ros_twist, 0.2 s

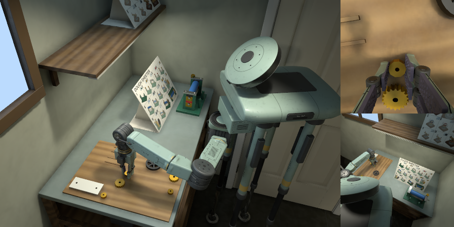R 701 108 33, 0 0 -100, -84 54 0, 24. Base. Camera 653 1026 1082, -13 -78 -61, -99 14 3

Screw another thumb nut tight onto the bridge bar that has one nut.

twist: {linear: {x: -0.007, y: -0.006, z: 0.028}, angular: {x: 0.00, y: 0.00, z: 0.00}}
gripper: {position: 0.015}
cmd_vel: {linear: {x: 0.000, y: 0.000}, angular: {z: 0.00}}
